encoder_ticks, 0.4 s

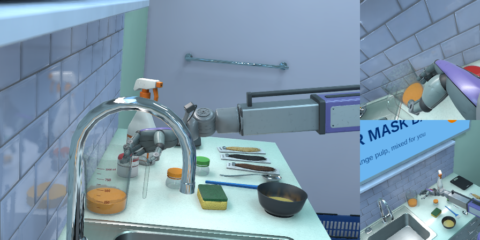R joints -27 81 192 65 -28 2, 742 496 1025, -6 91 -42, 100 6 0, 50, tips 15 7 122, 21 71 123, 4 71 123, -13 89 120, -28 94 102. Torso joints 703. Camera 158 1519 1436, 40 -88 -25, -90 -44 9
1743,2968,192,2793,1726,2073,50,15,7,122,21,71,123,4,71,123,-13,89,120,-28,94,102,703

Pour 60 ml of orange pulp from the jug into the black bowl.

1743,2968,192,2793,1726,2073,44,15,6,122,21,67,123,4,63,123,-13,83,120,-28,95,102,703
